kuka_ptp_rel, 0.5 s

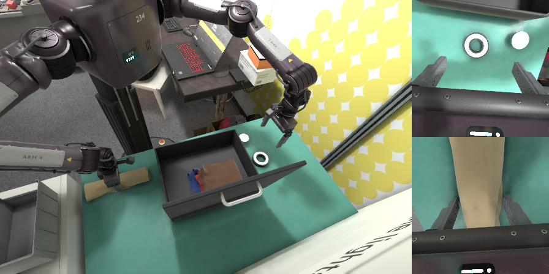R joints 68 82 -130 127 -35 -35 62, 193 -305 20, 0 0 -100, 82 -57 0, 71. L joints 92 13 -116 39 -73 29 -5, 638 172 191, -5 -14 -99, -82 57 -4, 107. Torso joints 807. Base. Camera 655 -407 848, -28 50 -82, 83 56 6

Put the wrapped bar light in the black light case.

R: PTP_REL {A1 -0.15, A2 -0.61, A3 -0.03, A4 -0.15, A5 -0.01, A6 -0.52, A7 0.51}
R: GRIP(31.3)
L: PTP_REL {A1 -0.06, A2 -0.03, A3 -0.02, A4 -0.06, A5 0.05, A6 0.00, A7 -0.01}
